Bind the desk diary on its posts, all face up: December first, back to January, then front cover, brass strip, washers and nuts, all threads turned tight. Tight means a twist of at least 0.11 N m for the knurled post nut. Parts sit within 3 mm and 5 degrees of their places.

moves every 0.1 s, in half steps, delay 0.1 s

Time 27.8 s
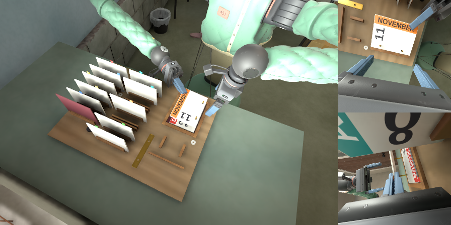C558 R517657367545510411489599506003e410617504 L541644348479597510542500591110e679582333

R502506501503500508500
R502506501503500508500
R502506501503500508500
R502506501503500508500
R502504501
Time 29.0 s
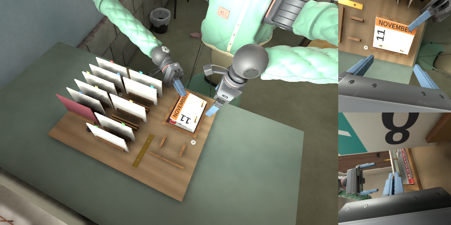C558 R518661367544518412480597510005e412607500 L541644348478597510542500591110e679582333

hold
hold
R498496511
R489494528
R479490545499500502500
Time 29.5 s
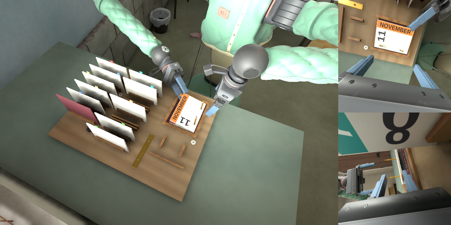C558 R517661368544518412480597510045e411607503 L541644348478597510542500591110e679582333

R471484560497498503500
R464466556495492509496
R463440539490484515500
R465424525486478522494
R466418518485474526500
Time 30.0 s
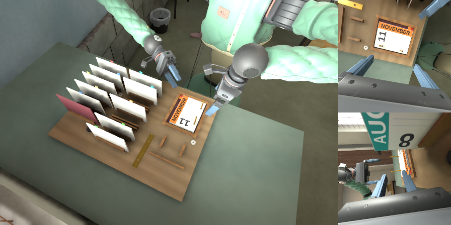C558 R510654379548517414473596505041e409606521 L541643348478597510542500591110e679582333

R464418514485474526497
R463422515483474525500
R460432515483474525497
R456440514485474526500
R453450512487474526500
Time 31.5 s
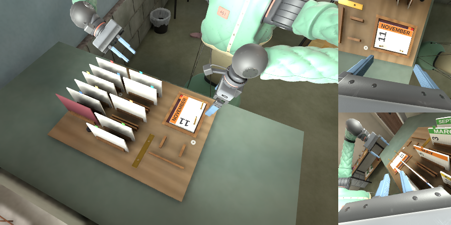C558 R465627385575545452435547441028e408619536 L541644348479597510542500591110e679582333

R425512498494476532500
R425512498494476532500e500486457
R426510496492476530500
R425510498491476532500
R423508496491476532500
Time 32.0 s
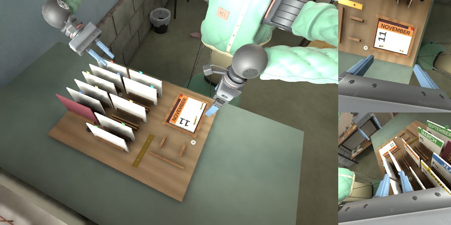C558 R442631384569564466441522422028e408616528 L541644348479597510542500591110e679583333

R426510496492476530500
R429510496492478530500
R438510498493482526500
R453506499496486520500e501492469
R474502499498492511500e501490474
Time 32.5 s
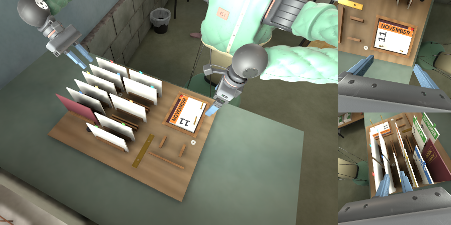C558 R424634383558577472454503411028e408615523 L541644348479597510542500591110e679583333

Re502494480
hold
R503494500
hold
hold
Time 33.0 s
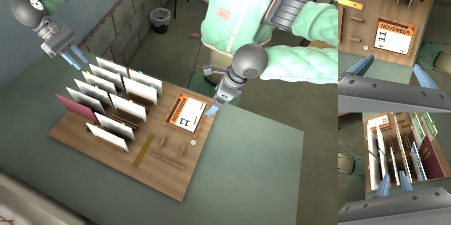C558 R421635383555579474457500410028e408613521 L541644348479597510542500591110e679583333

R502510501
R503526500
R503544500500498500500
R504552501
R503548503
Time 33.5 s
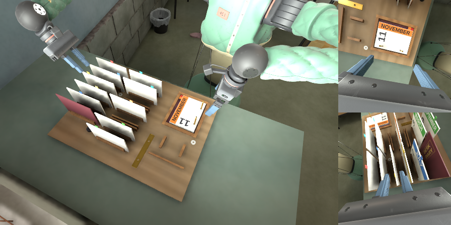C558 R421641383555579474457500410028e408615522 L541644348479597510542500591110e679583333

R502534501
R503516500
hold
hold
R503496503499500502472
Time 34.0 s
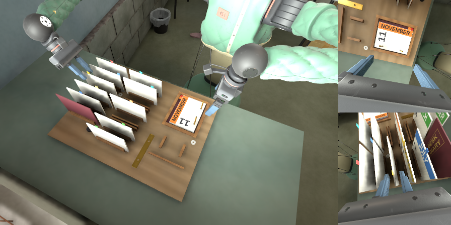C558 R421649383555579474457500410028e408619522 L541644348479597510542500591110e679583333

hold
R502496501
hold
R503496500
hold
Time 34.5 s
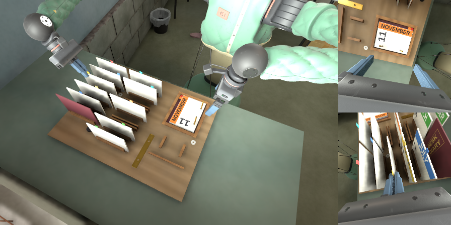C558 R421649383555579474457499410003e408619523 L541644348479597510542500591110e679583333

hold
hold
hold
R503494500
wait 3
R504478501
R504456501e502480480
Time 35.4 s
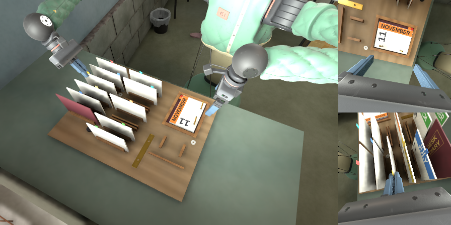C558 R421649383555579474457499410003e408619522 L541644348479597510542500591110e679583333

R503430500503502497500
R504410501504506493500
R507392501505510488500
R513388501505514486500
R528394498507518480500e504472480
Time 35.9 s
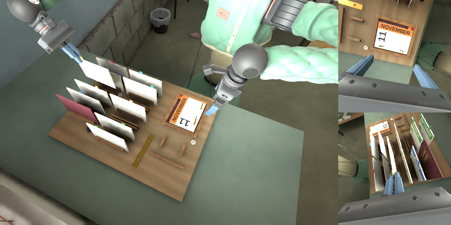C558 R422627383558577473453505412003e409612521 L541644348479597510542500591110e679583333

R542406497508522473500e503476487
R554432497509524471500
R561460498509524471500
R568486499511524470500
R571504498511524470500
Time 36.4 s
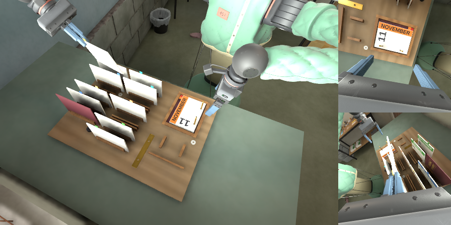C558 R434609382569564466439525425003e409607522 L541644348479597510542500591110e679583333

R572512497509524471500
R573514495508524470500
R574518498508524470500e498518517
R572516497509524471500e498518517
R573516495511524470500e498522514
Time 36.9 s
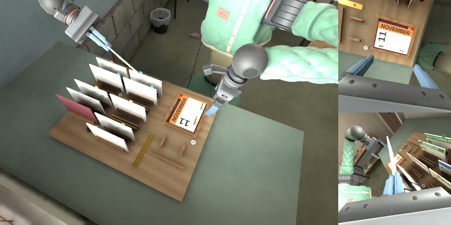C558 R453614381575547455435549442003e408612529 L541644348479597510542500591110e679583333

R572516497509524471500e499520507
R572518497509524471500e499518510
R569516497509524471500
R569516497511524470500
R571516496509524471500
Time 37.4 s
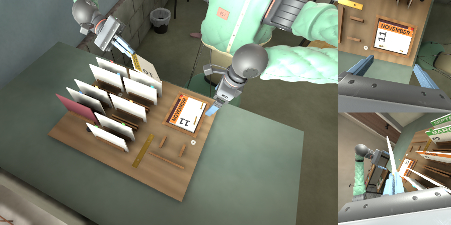C558 R473619379574530440441573465003e408616536 L541644348479597510542500591110e679583333

R572518497509524471500
R571518496509524471500
R571520496511524470500
R570524493511524472500
R572532488511524472500
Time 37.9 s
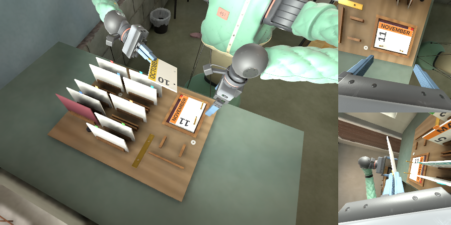C558 R492626378565518426458589484003e408616535 L541644348479597510542500591110e679583333

R573538484509524471500
R572548478509524471500
R572556473510524474500
R569562470510522474500
R565564469510520477500
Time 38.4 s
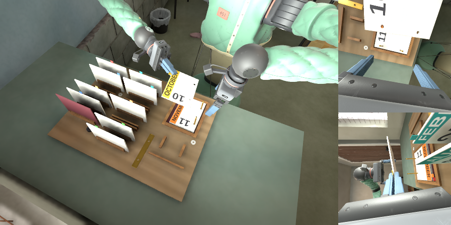C558 R509638372553510416478598499003e409608522 L541644348479597510542500591110e679583333

R548554473506516484500
R533538481504510490500
R514524493
R504514501
R500508503498500499500
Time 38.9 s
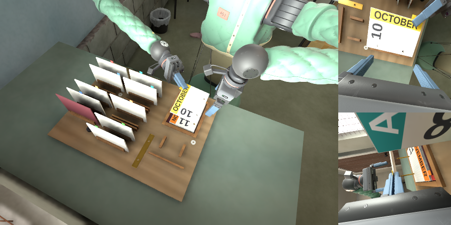C558 R518650366545509411490599505003e410612505 L541644348479597510542500591110e679583333

R500502503
hold
R502498501
hold
hold
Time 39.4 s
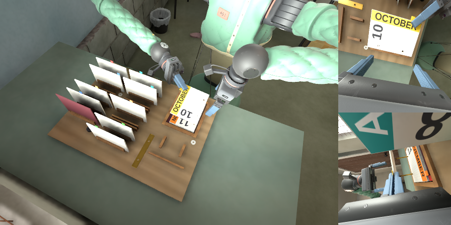C558 R518651366546508411490599505003e410615505 L541644348478597510542500591110e679583333

R500496503
hold
R499496504
hold
hold
R500498503
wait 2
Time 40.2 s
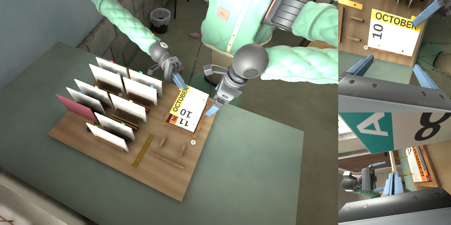C558 R517651367546508411490599505003e410615505 L541644348478597510542500591110e679583333

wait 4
R503500503
R503502503
R502506501
R500508503
R500508503
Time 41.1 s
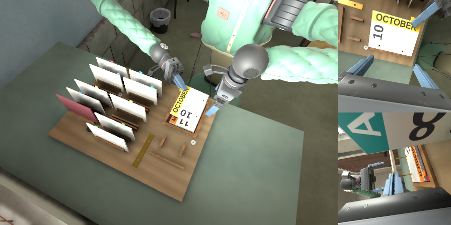C558 R518653367546508411490599505003e410616505 L541644348478597510542500591110e679583333

R500508503
R502508501
R502508501
R502508501
R500508503500502503500
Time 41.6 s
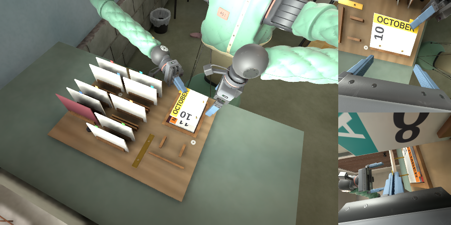C558 R518656367546508411490599505003e410619505 L541644348478597510542500591110e679583333

R500508503502500504500
R502506501502500507500
R502506501503500508500
R502508501503500508500
R502506501503500508500
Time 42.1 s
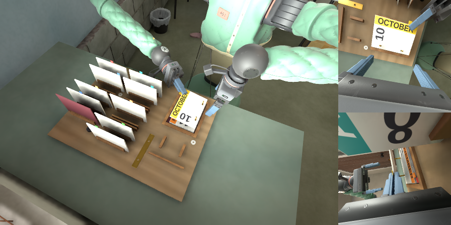C558 R518658367545513411485599507003e410616503 L541644348479597510542500591110e679583333

R502506501505500507500
R502506501505500507500
R502506501503500505500
hold
R500498503
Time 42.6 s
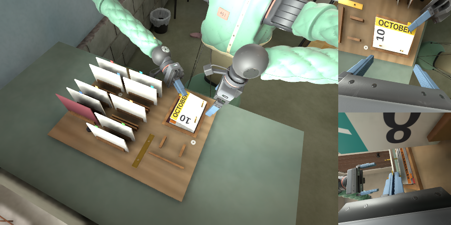C558 R518661366544518412480597510003e412609501 L541644348478597510542500591110e679583333

hold
hold
R500496503500500500534
hold
hold
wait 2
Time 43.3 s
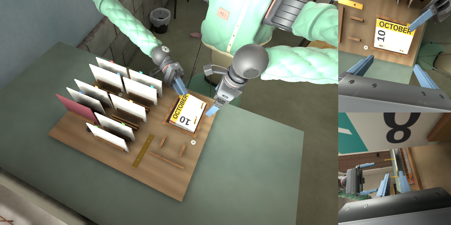C558 R518661367544519412479597510035e412608501 L541644348478597510542500591110e679583333

hold
R498496511
R489494528
R477490547499500502500
R470484559497498503500
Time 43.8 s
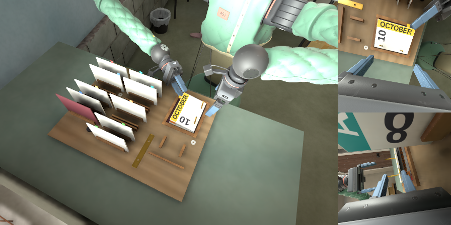C558 R516660370544518412479597510037e411609504 L541644348478597510542500591110e679583333

R467466556493492508497
R462440541488484516500
R463424524484478521500
R464416516483474525500
R466420515482474527497
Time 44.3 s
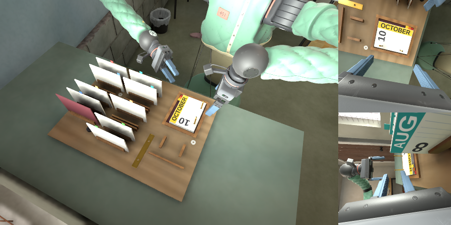C558 R506645381554517417464593496034e409608529 L541644348478597510542500591110e679583333

R465422512482474527500
R462430507483474525500
R460440500485474526500
R458450490485474526500
R456458480486474528500
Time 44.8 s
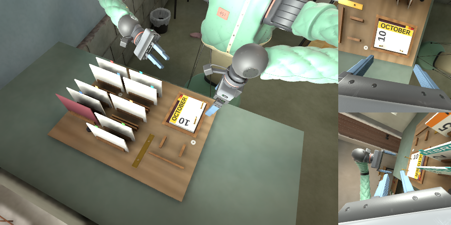C558 R496630382567520428448581474031e408615537 L541644348479597510542500591110e679583333

R456470472488474526497
R455480463489474528500
R450490456491476529500
R448500447491476529500
R447506442492476530500
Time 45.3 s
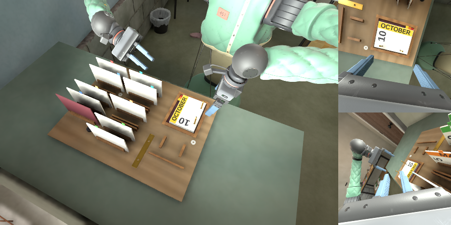C558 R481625371576533444437560451028e408619524 L541644348479597510542500591110e679583333

R445510438491476532500
R444510437491478532500
R444512437492478530500
R442510436492476533500e517486408
R444512437492476533500e521484404
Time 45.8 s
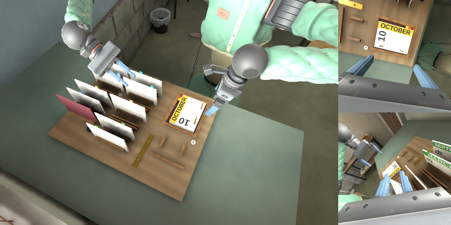C558 R467628356575549456436540434028e410618507 L541644348479597510542500591110e679583333

R444510437491478532500e524482406
R441512437491478532500
R441512437492478530500
R439512436494478532500
R441512437492478533500
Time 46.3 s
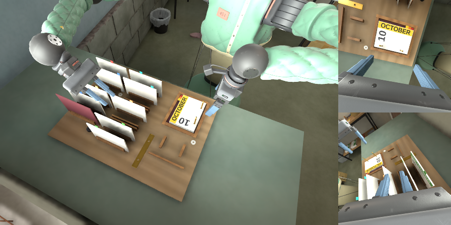C558 R451632338567566468444517419028e416613484 L541644348479597510542500591110e679583333

R442510438491478532500
R451508449493482526500e543486415
R464506463496486520500e538486432
R477500480497492513500
R491500495
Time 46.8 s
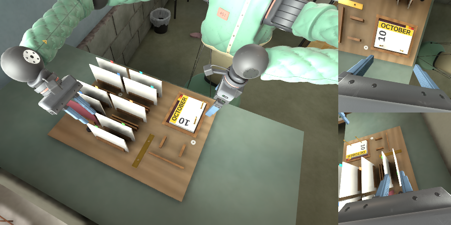C558 R439635325556579475457501410028e424608465 L541644348478597510542500591110e679582333

R496498502
hold
R500496503499500502500
R502504501
R500518503
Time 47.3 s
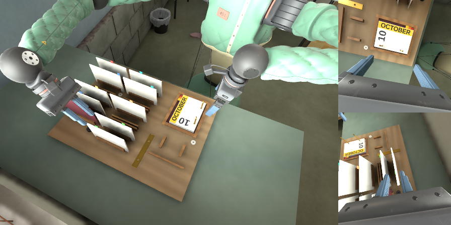C558 R438635324555580474458500409028e425607463 L541644348478597510542500591110e679583334

R500536503
R499550504
R500550503
R500542503
R500526503
